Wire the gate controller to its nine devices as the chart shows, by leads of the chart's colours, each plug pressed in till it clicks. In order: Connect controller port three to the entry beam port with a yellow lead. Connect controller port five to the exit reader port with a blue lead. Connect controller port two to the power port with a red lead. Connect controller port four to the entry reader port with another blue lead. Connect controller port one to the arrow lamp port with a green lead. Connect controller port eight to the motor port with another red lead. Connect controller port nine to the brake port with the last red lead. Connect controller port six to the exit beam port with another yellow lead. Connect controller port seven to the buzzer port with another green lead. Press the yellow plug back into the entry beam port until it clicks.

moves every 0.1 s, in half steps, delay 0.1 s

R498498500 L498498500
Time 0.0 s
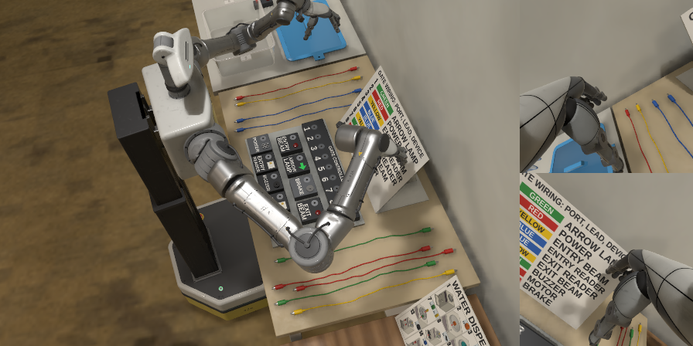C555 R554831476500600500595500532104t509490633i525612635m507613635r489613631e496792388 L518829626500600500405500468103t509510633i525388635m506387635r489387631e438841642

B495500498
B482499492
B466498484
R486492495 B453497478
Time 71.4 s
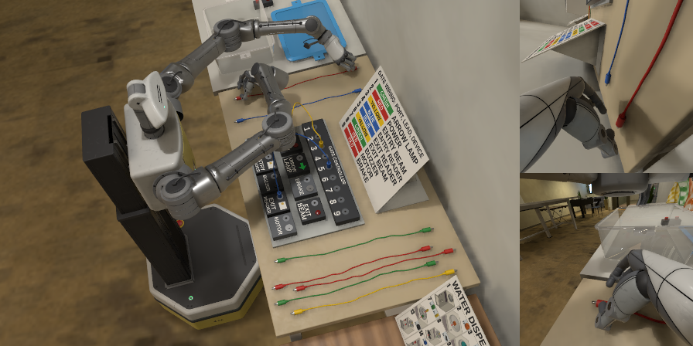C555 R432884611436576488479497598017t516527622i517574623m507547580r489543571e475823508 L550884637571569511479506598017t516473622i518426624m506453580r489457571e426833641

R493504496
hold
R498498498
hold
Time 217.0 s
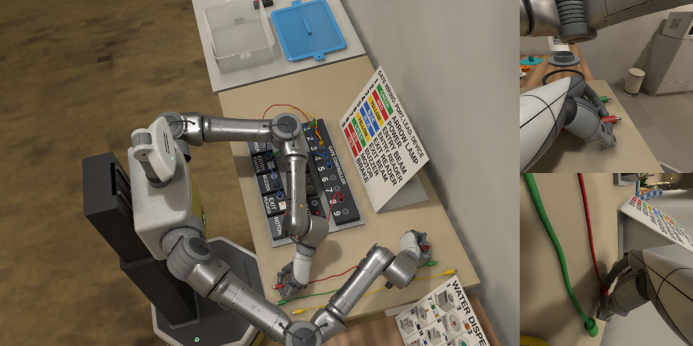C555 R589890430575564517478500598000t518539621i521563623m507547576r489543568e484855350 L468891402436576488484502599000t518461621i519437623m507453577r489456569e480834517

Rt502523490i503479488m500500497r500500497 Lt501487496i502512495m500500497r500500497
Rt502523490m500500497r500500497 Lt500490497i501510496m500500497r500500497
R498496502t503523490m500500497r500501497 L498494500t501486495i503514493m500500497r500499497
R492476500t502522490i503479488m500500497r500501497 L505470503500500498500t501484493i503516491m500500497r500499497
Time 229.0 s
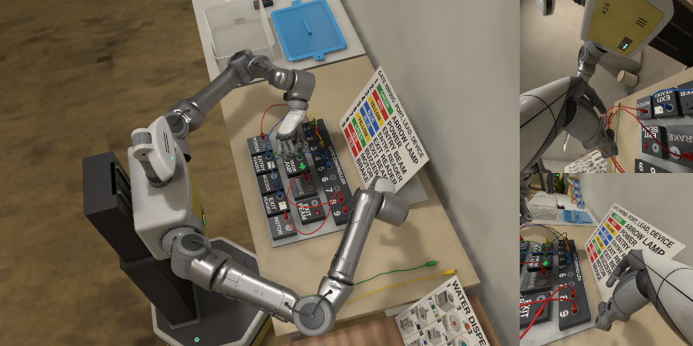C555 R542841453470594518539495592018t516527622i517575624m507547580r489543571e495821356 L488832485522586454564523573018t516473622i517425624m507453580r489457571e448825588

R528448457494490470500 L498502383510482527500e568472435
R534464448495492468500 L498504383510482527500
R538480441495492468500 L498504381508482526500
R540496439495492468500 L499506379508482526500
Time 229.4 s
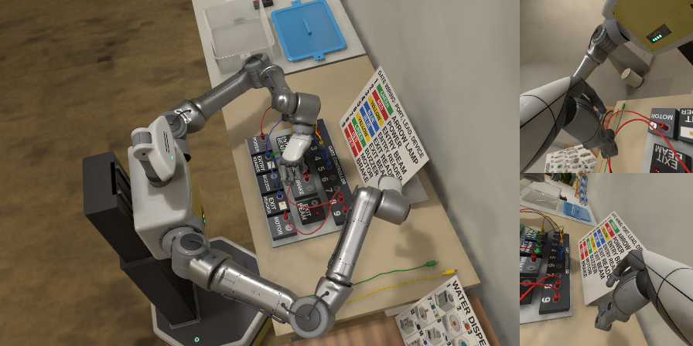C555 R549834444488598513533491594018t516527622i517575624m507547580r489543571e493817353 L488833464510592463551527581018t516473622i517425624m507453580r489457571e459820577

R543504438495492468500 L500506381510480527500e554472414
R542510440495492468500 L498506383510480527500e549470411
R540512439495492468500 L498504383510482527500e544470405
R539520443495492468500 L498506381508482526500
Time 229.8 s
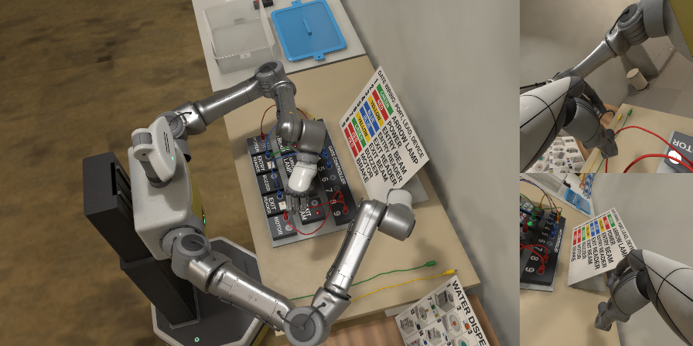C555 R561835430513599509524488596018t516527622i517575624m507547580r489543571e489818346 L487834437493596472532529590018t516473622i517425624m507453580r489457571e473811553

R537528445495492468500 L500506383510482527500
R534538448493492468500 L500508383510480527500
R531546452493492468500 L499514385510480527500e522488394
R526556459495492468500 L498530389508480526500e517502395
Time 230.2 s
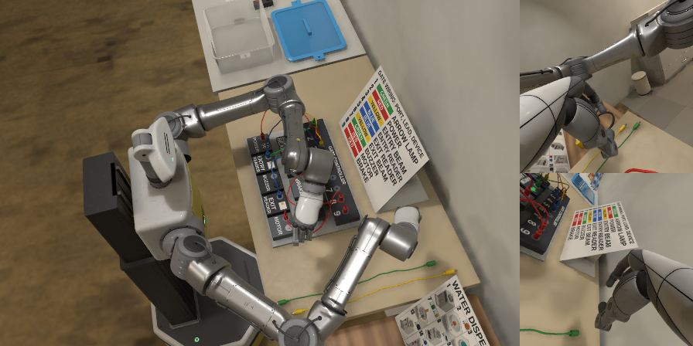C555 R569841421532595507516488598018t516527622i517575624m507547580r489543571e485822342 L487836417478595478516526595018t516473622i517425624m507453580r489457571e478808536

R522562464495492468500 L498546397508482526500e512514400
R517568469495492468500 L499568412510482527500
R514570472495492468500 L500584426510480527500
R514572476495492468500 L501600441510480527500
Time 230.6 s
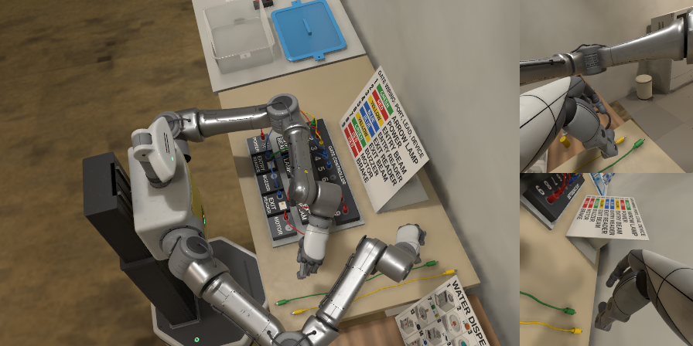C555 R575856412554584506506489599018t516527622i517575624m507547580r489543571e478832334 L486849395459589482496518598018t516473622i517425624m507453580r489457571e480811512

R515572479493492468500 L501606451508480526500
R515574481493492468500 L499610457510482527500e493566447
R516574483495492468500 L497608460511482525500e491556451
R516568485497494475500e491544502 L491600465510484521500e488540452
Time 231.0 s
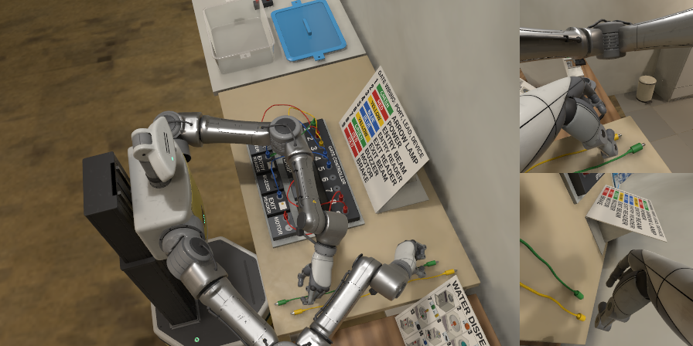C555 R579869408570572506499492600018t516527622i517575624m507547580r489543571e474839332 L486867386445582483483509598018t516473622i517425624m507453580r489457571e480821503

R516560491498496483500 L487592475506486518500e490540463
R515540499 L485568484504492509500
R508532502 L483548494502496502500
R503514503 L488524499
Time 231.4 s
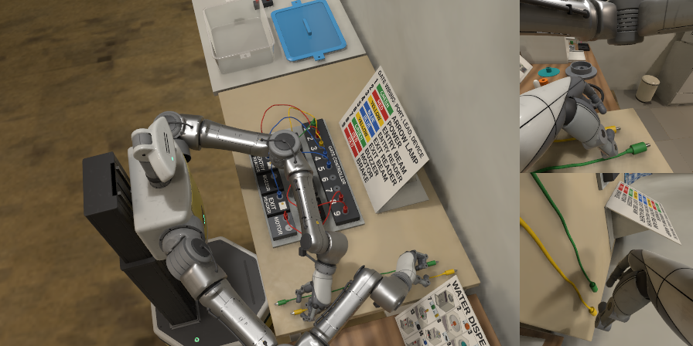C555 R583881407576564507496494600018t516527622i517575624m507547580r489543571e472847332 L483885381438576482475502597018t516473622i517425624m507453580r489457571e478829494

R500504502 L494508501
hold
hold
hold
hold
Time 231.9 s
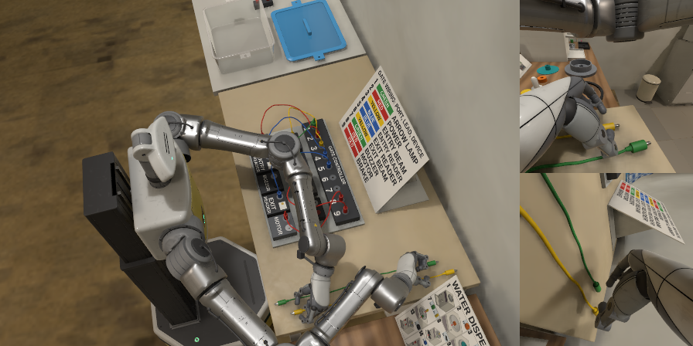C555 R583882407576564507496494600018t516527622i517575624m507547580r489543571e472847333 L483886381438577482474502597018t516473622i517425624m507453580r489457571e478830494

R497496503 L497498503
L497498505
R497496503 L497498505
hold
hold
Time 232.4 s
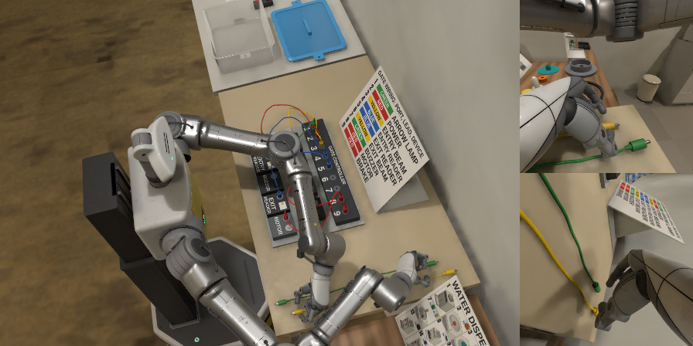C555 R583882407576564507496494600018t516527622i517575624m507547580r489543571e473847333 L483886381438577482474502597018t516473622i517425624m507453580r489457571e478830495

hold
L498512502500506500500t500497500i500503500
L498526502500510500500t501495500i501505500
L496526499
L496516499t501495500i501505500
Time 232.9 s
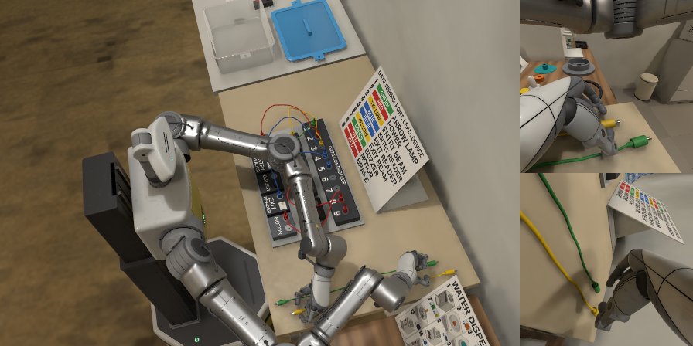C555 R583882407576564507496494600018t516527622i517575624m507547580r489543571e473847333 L483889381437576484478502597014t516471622i518427624m507453580r489457571e477833493

L498506502t500496500i500505500
Lt501496500i500505500
Lt500496500i500505500
Lt501496500i501505500
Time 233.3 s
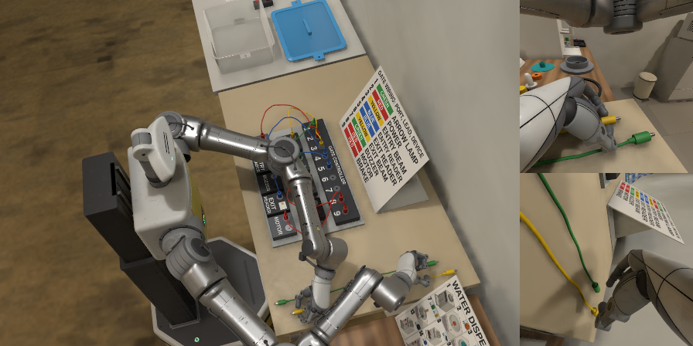C555 R583882407576564507496494600018t516527622i517575624m507547580r489543571e473847333 L482891381437576485479502598007t517466622i518433624m507453580r489457571e476835492

Lt501496500i501505500
Lt500501500i500501499
Lt501491497i502509495m500500499r500500499
Lt502482493i503518490m500500497r500500497
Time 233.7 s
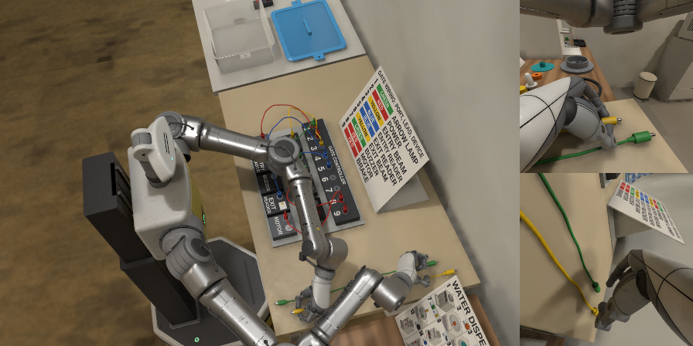C555 R583882407576564507496494600018t516527622i517575624m507547580r489543571e473847333 L483891381437576485479502598003t517464622i519436624m507453580r489457571e476835492

Lt503476490i505523486m500500496
Lt502477491i502521487r500500497
Lt502477491m500500497r500500497
Lt502477491m500500497r500500497
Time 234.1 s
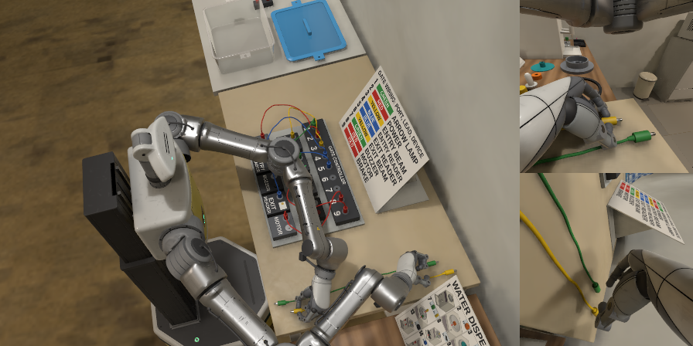C555 R583882407576564507496494600018t516527622i517575624m507547580r489543571e473847333 L483891381437576485479502598000t518463621i520439622m507453576r489457568e476835492

Lt502477491m500500497r500500497
Lt502477491m500500497r500499497
Lt502477490m500500497r500499497
L495496503t502477490m500500497r500499497
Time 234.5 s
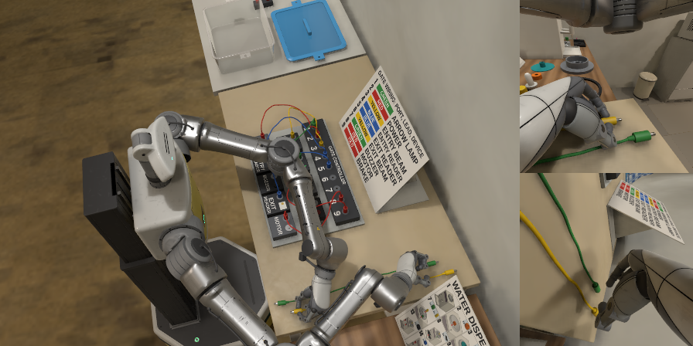C555 R583882407576564507496494600018t516527622i517575624m507547580r489543571e473847333 L483891381437576485479502598000t518463622i520439622m507453572r489456564e476835492

R498500502 L490474508498502500500t502477490m500499497r500499498
R498504502 L482452514498506500500t502479491i503519489r500499498e510472519
R495506503 L467448529500508500500t501485495i502514493m500499498r500499498
R496504501 L449460544500510500500t501485495m500499498r500499499
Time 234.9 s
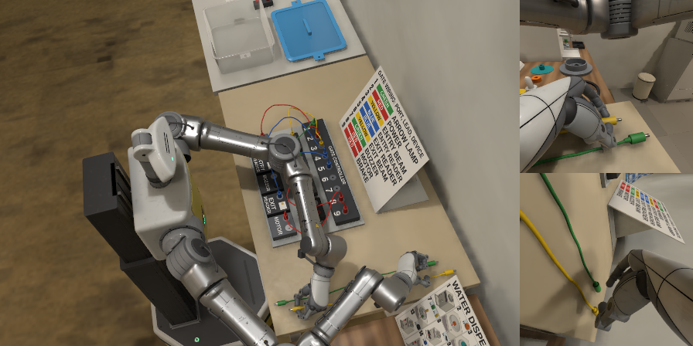C555 R584883407576564507496494600018t516527622i517575624m507547580r489543571e473849333 L480885383437577486481503598001t518463622i520439623m507452569r489455561e478829497

R498504502 L439472552500512500500t501483493i502516491m500499499
R498506502 L437482553500514502500t502480492i502518489
R498508502 L439486552500514502500t502478490i501520487
R498506502 L443488551502512500500t503477490i501521487e503490542
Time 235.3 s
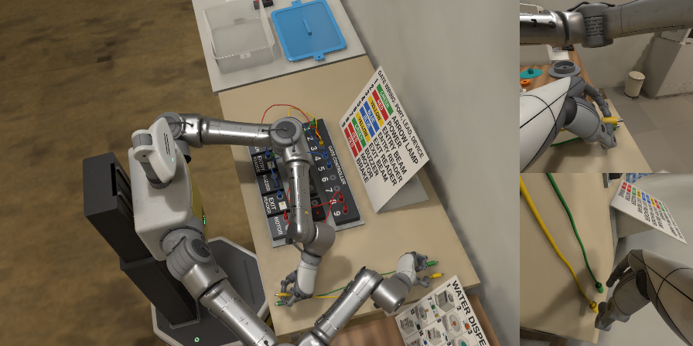C555 R583884407576564507496494600018t516527622i517575624m507547580r489543571e472849333 L470880392437577490488503599001t518463622i523439623m507451567r489454560e480826506

R498504502 L452492542502510500500t503477490i503521487e502490537
R496502501 L462494531500508502500t503477490e501496523
L478498518t503477490e500506516
Lt502479491i504519489
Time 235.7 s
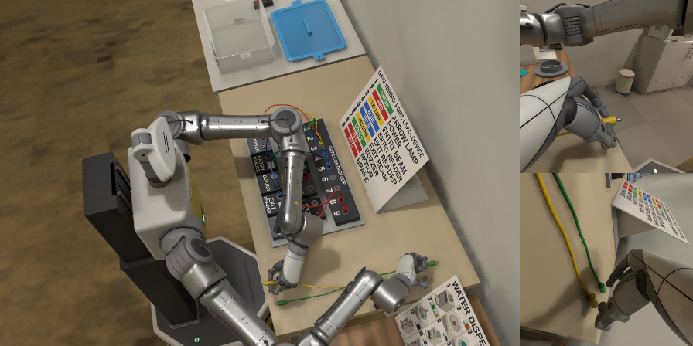C555 R583886407576564507496494600018t516527622i517575624m507547580r489543571e472849333 L460879402436577495495503600001t518463622i519439623m507451567r489454560e481822514

Lt502484494i503514492r500499500
Lt501490497i502509496m500500499r500499499
Lt501490497
Lt501490496
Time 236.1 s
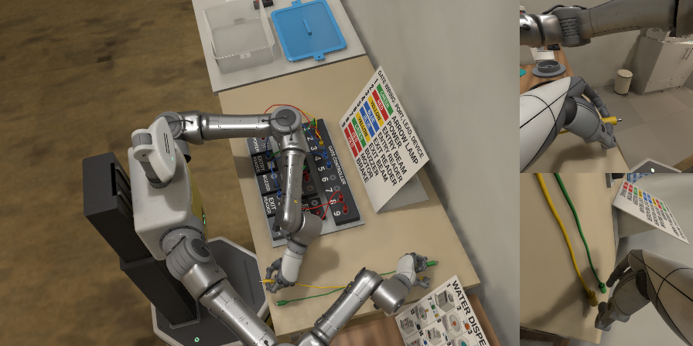C555 R583886407576564507496494600018t516527622i517575624m507547580r489543571e472849333 L460878402436576495495503600001t517463622i520438623m507451567r489453560e481822514

L498500500t501489496i501510495m500500501r500500501
Lt501489497
Lt500490497
Lt501489497
